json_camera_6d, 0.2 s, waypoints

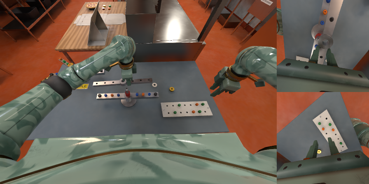R 392 -5 500, 1 51 86, -31 82 -48, 34. L -53 -60 538, 1 52 85, -9 -85 52, 23. Base. Camera 616, 0 -51 -86
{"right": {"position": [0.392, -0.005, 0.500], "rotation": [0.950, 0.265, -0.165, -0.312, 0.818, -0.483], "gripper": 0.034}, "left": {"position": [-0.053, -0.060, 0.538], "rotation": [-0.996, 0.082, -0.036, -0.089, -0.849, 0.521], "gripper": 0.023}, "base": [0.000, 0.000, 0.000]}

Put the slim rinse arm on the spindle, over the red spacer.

{"right": {"position": [0.392, -0.005, 0.500], "rotation": [0.950, 0.266, -0.164, -0.312, 0.818, -0.483], "gripper": 0.034}, "left": {"position": [-0.034, -0.062, 0.544], "rotation": [-0.999, 0.037, -0.009, -0.037, -0.856, 0.515], "gripper": 0.000}, "base": [0.000, 0.000, 0.000]}
